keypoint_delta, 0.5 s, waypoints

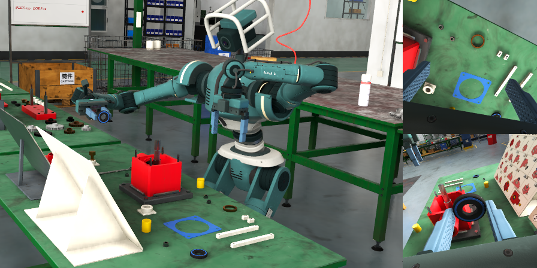R -337 417 1969, 54 18 -82, -84 0 -55, 45. L 108 401 1724, -1 100 1, 71 1 -70, 110. Base. Camera 654, 1 23 97, 100 -6 0

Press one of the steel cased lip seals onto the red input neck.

R607651520495500497506500503 L500500500 B500500500
